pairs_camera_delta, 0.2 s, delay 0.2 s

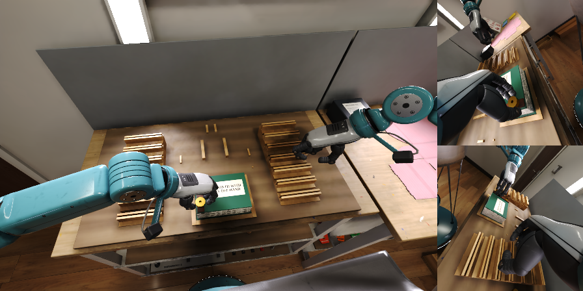R 244 40 526, 0 62 78, -98 -17 14, 15, tips 17 26 106, 17 68 108, 6 44 75. L -48 146 513, 0 62 79, -88 37 -29, 27, tips 15 -26 124, 24 -68 125, 6 -68 126. Base. Head -12 52. Camera 1383, 0 -62 -79

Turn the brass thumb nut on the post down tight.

R: position x=+0 y=+0 z=+0 grip=+1 thumb thumb_x=+0 thumb_y=+0 thumb_z=+0 index index_x=+0 index_y=+0 index_z=+0 middle middle_x=+0 middle_y=+0 middle_z=-1 | L: position x=+0 y=+0 z=+1 rotation rx=+0.1 ry=+0.0 rz=+0.0 grip=-10 thumb thumb_x=+0 thumb_y=-5 thumb_z=+0 index index_x=+0 index_y=+4 index_z=+0 middle middle_x=+0 middle_y=+6 middle_z=+0 | base forward=+0 left=+0 turn_left=+0.0 | head pan=-0.1 tilt=+0.0
